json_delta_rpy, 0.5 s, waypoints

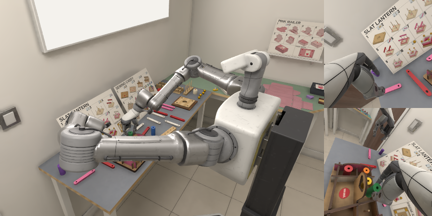R 631 72 929, -1 -1 -100, 47 88 -2, 12, tips 15 30 134, 16 68 135, 7 48 68, -11 39 68. L 653 349 972, 1 0 -100, -99 -12 -1, 24, tips 14 -23 134, 17 -78 135, 7 -47 80, -11 -43 72. Base. Camera -120 757 1720, 52 -68 -52, -79 -61 2

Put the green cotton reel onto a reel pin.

{"right": {"position": {"x": 0.7, "y": -0.4, "z": -9.9}, "rotation": {"roll": -0.1, "pitch": 0.1, "yaw": 0.5}, "grip": 0.00, "thumb": {"thumb_x": 3.8, "thumb_y": 33.1, "thumb_z": -12.9}, "index": {"index_x": 6.0, "index_y": -31.3, "index_z": -14.0}, "middle": {"middle_x": 0.0, "middle_y": 0.0, "middle_z": -0.1}, "ring": {"ring_x": 0.0, "ring_y": -0.1, "ring_z": 0.0}}, "left": {"position": {"x": -0.1, "y": -0.1, "z": 0.1}, "rotation": {"roll": 0.1, "pitch": 0.0, "yaw": 0.0}, "thumb": {"thumb_x": -0.6, "thumb_y": -0.2, "thumb_z": 0.0}, "index": {"index_x": 0.0, "index_y": 0.3, "index_z": 0.0}, "middle": {"middle_x": 0.0, "middle_y": -0.1, "middle_z": 0.2}, "ring": {"ring_x": 0.0, "ring_y": -0.1, "ring_z": 0.0}}, "base": {"forward": 0.1, "left": 0.0, "turn_left": 0.0}}
